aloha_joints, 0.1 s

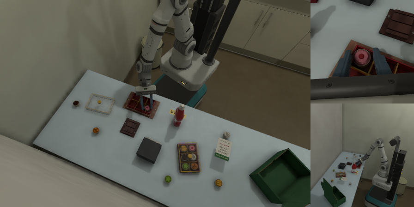R joints 6 17 138 -74 -41 -150, 520 88 738, 54 57 -62, 73 -68 1, 39. Torso joints 256. Base. Camera 841 390 1618, -37 -28 -88, -65 76 3
[0.113, 0.299, 2.416, -1.299, -0.707, -2.624, 0.36, 0.256, 0.000, 0.000, 0.000]

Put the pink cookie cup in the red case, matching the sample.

[0.111, 0.274, 2.413, -1.327, -0.699, -2.584, 0.43, 0.256, 0.000, 0.000, 0.000]
